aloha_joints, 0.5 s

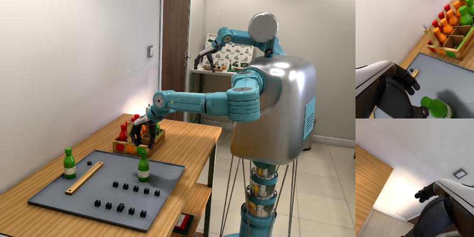R joints 126 57 -101 115 80 -77 60, 493 -245 323, 0 0 -100, 100 0 0, 96, tips 15 -12 123, 21 106 124, 4 106 125. L joints 87 117 -91 124 82 -45 11, 325 501 163, 0 -1 -100, -100 -1 0, 36, tips 15 -21 124, 22 -72 125, 4 -72 125. Torso joints 347. Base. Camera -379 1369 664, 51 -79 -33, -83 -55 4
[1.522, 2.041, -1.586, 2.166, 1.432, -0.779, 0.198, 0.37, 0.015, -0.021, 0.124, 0.022, -0.072, 0.125, 0.004, -0.072, 0.125, 2.206, 0.995, -1.769, 2.011, 1.391, -1.336, 1.043, 1.00, 0.015, -0.012, 0.123, 0.021, 0.106, 0.124, 0.004, 0.106, 0.125, 0.347, 0.000, 0.000, 0.000]

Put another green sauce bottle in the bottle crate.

[1.488, 2.014, -1.681, 2.151, 1.340, -0.669, 0.245, 0.21, 0.015, -0.028, 0.124, 0.021, -0.064, 0.125, 0.004, -0.063, 0.125, 2.206, 0.995, -1.769, 2.011, 1.391, -1.336, 1.043, 1.00, 0.015, -0.012, 0.123, 0.021, 0.106, 0.124, 0.004, 0.106, 0.125, 0.347, 0.000, 0.000, 0.000]
